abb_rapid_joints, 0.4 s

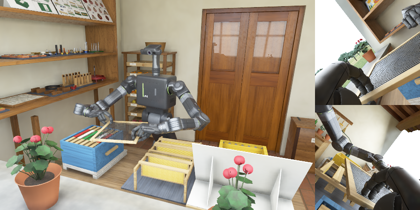R joints 53 22 -34 68 117 -86 -71, 485 -44 263, -16 63 -76, -17 74 65, 18, tips 15 36 124, 24 68 125, 6 69 124, -10 43 56, -22 41 51. L joints 43 48 -27 77 116 -57 -61, 575 259 267, 33 -51 -79, -44 66 -61, 17, tips 15 -36 123, 23 -68 125, 6 -69 124, -11 -43 56, -22 -42 51. Torso joints 384. Base. Camera 1474 959 785, -81 -52 -27, -54 84 1
T_ROB_R: MoveAbsJ [53.1,21.9,-34.4,68.3,117.4,-86.3,-71.2], vmax, fine, tool0;
T_ROB_R: g_MoveTo 18.3;
T_ROB_R: Set_thumb [14.6,35.5,123.8];
T_ROB_R: Set_index [23.6,68.3,124.8];
T_ROB_R: Set_middle [5.8,69.4,124.0];
T_ROB_R: Set_ring [-10.3,43.2,56.0];
T_ROB_R: Set_little [-21.7,41.4,51.0];
T_ROB_L: MoveAbsJ [43.4,48.0,-26.9,77.2,115.7,-56.7,-60.8], vmax, fine, tool0;
T_ROB_L: g_MoveTo 16.7;
T_ROB_L: Set_thumb [15.0,-36.5,123.1];
T_ROB_L: Set_index [23.2,-67.6,124.9];
T_ROB_L: Set_middle [6.4,-68.7,123.8];
T_ROB_L: Set_ring [-10.5,-42.8,56.2];
T_ROB_L: Set_little [-21.8,-41.5,50.9];
Set_torso [383.9];
Set_base [0.0,0.0,0.0];

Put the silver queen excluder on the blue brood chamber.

T_ROB_R: MoveAbsJ [53.3,21.8,-34.7,68.4,117.1,-86.2,-70.9], vmax, fine, tool0;
T_ROB_R: g_MoveTo 3.3;
T_ROB_R: Set_thumb [14.5,46.6,120.3];
T_ROB_R: Set_index [23.5,65.8,124.3];
T_ROB_R: Set_middle [6.5,66.6,123.0];
T_ROB_R: Set_ring [-10.7,42.8,55.3];
T_ROB_R: Set_little [-21.3,41.3,51.1];
T_ROB_L: MoveAbsJ [43.5,48.2,-27.1,77.4,115.4,-56.6,-60.4], vmax, fine, tool0;
T_ROB_L: g_MoveTo 2.0;
T_ROB_L: Set_thumb [18.4,-47.3,119.2];
T_ROB_L: Set_index [23.3,-64.4,124.3];
T_ROB_L: Set_middle [6.3,-67.5,123.7];
T_ROB_L: Set_ring [-9.9,-42.3,55.8];
T_ROB_L: Set_little [-21.2,-41.1,51.3];
Set_base [17.0,-94.6,-1.8];
